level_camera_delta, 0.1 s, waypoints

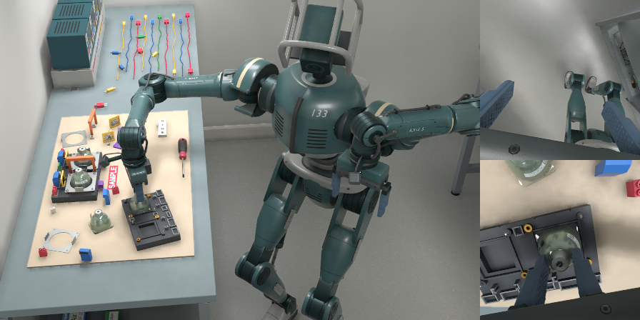R -313 1258 1453, 0 100 0, -34 0 94, 30. L 273 1015 1143, 0 100 0, -80 0 60, 110. Base. Camera 1339, 0 61 79, 100 1 0

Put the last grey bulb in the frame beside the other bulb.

R500486500501499500500 B500500500
